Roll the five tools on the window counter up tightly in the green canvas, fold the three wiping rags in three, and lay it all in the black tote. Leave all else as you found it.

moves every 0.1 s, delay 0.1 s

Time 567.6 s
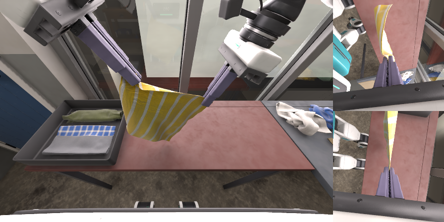C548 R531560308473596500501500600002e615512273 L484538303549587505505492600002e390489259 E500549

R508492486500500491500 L499510490497499496500
R507492486500500490500 L499511490497499496500
R507493487499500490500 L498511490497499496500
R506493487499500491500e490485500 L498510491497498496500
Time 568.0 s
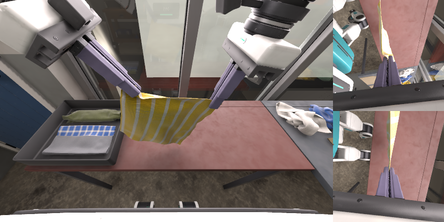C548 R534557302487599501501499600002e612506274 L484543299555583502503496600002e384494258 E500549

R505494487500500491500e489484499 L498509491497499496500
R505494488500500491500 L498508492497499496500
R504495490500499492500 L498507493
R503495491499500494500 L498507493499500499500
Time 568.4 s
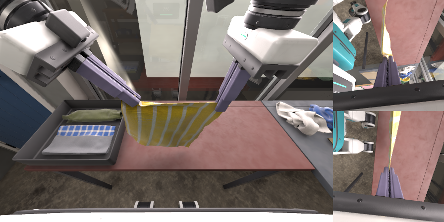C548 R536554297499600501501499600002e608500274 L484547295561579499501500600002e380499256 E500549

R503496490499500496500 L498507493500500499500
R503496491500500497500 L497506494
R502496492500500496500 L497506495500500500500
R502496493500500496500 L497506495500500500500
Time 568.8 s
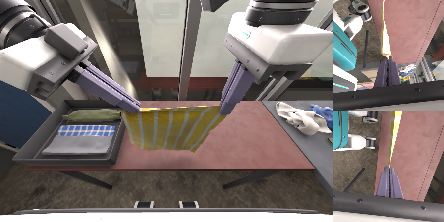C548 R536552293505600500501500600002e605497274 L484549292563578499501500600002e377502254 E500549

R502497493500500496500 L497506496500500499500
R503497493499500496500 L497505496
L497503498
hold
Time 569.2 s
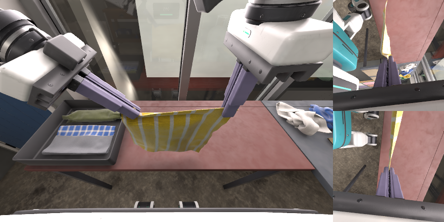C548 R537550290510600500501500600002e603495274 L484551290565576499501500600002e375505253 E500549

R502500500500500499500
hold
hold
hold
